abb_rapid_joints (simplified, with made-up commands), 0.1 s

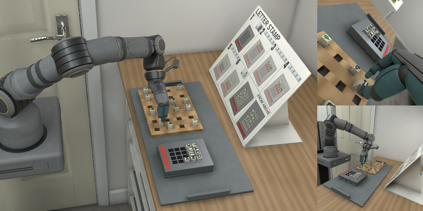R joints 39 48 67 98 106 -94 -44, 486 -30 54, -1 0 -100, 0 -100 0, 9, tips 13 24 105, 13 55 106, 6 36 62. Torso joints 533. Base. Camera 232 -1017 913, 19 76 -63, 98 -22 3
MoveAbsJ [38.7,47.8,66.8,98.3,105.9,-93.9,-43.7], v10, fine, tool0;
g_MoveTo 9.1;
Set_thumb [13.1,23.9,104.5];
Set_index [13.2,55.2,105.6];
Set_middle [5.5,36.1,61.8];
Set_torso [533.3];
Set_base [0.0,0.0,0.0];

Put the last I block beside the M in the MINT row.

MoveAbsJ [38.7,48.2,66.6,98.5,105.5,-93.6,-43.4], v30, fine, tool0;
g_MoveTo 3.3;
Set_thumb [13.1,27.9,104.5];
Set_index [13.2,49.2,105.6];
Set_middle [5.5,36.4,61.6];
Set_base [0.2,0.0,0.0];
